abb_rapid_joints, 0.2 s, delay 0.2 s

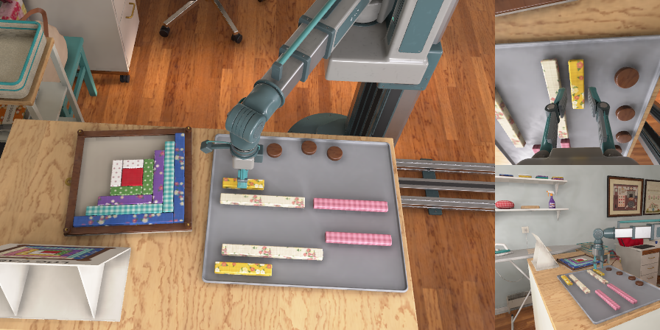R joints -59 89 87 88 0 -89 60, 377 545 52, 1 0 -100, -2 -100 0, 37. Torso joints 660. Camera 373 1256 1220, -1 -54 -84, -100 -3 3
MoveAbsJ [-59.1,89.1,86.8,87.9,-0.2,-88.8,60.1], vmax, fine, tool0;
g_MoveTo 36.7;
Set_torso [659.8];

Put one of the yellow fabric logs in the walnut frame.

MoveAbsJ [-59.3,88.7,86.6,87.7,0.0,-88.5,59.8], vmax, fine, tool0;
